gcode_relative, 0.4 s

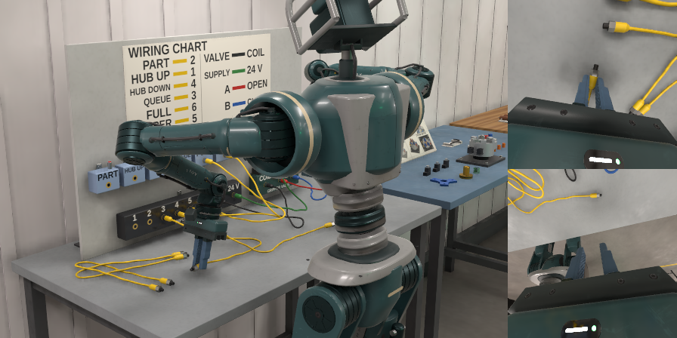R 299 -308 277, -26 0 -97, 1 -100 0, 28. L 354 167 30, -1 25 -97, 100 4 0, 13. Base. Camera -870 1281 723, 66 -71 -26, -73 -68 -1

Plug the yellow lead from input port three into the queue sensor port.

T2 G91 G1 X13.6 Y-10.0 Z104.0 A0.0 B0.1 C-12.7 S0.3
